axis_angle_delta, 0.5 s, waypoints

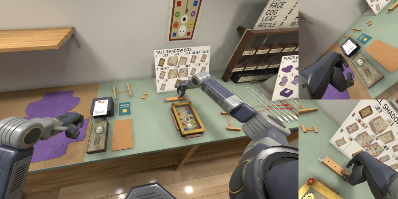R 635 -315 59, 0 0 -100, 100 10 0, 11, tips 15 28 125, 16 65 126, 6 44 74, -10 40 66, -21 40 59. L 408 250 143, 0 0 -100, -99 15 0, 9, tips 18 -30 107, 18 -64 108, 7 -44 74, -10 -40 66, -22 -39 59. Base. Camera 112 -14 618, 67 -11 -74, -17 -99 0

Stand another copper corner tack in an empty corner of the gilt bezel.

right position: 0.1 0.0 -2.8; rotation: 0.03 0.01 1.00 0.5; thumb: 0.0 0.0 0.0; index: 0.0 -0.1 0.0; middle: 0.0 0.0 0.0; ring: 0.0 0.0 0.0; little: -0.1 0.0 0.0
left position: 0.0 0.0 0.0; gripper: 0.9; thumb: 0.0 0.0 0.0; middle: 0.0 0.0 0.0; ring: 0.0 0.0 0.0; little: 0.0 0.0 0.0
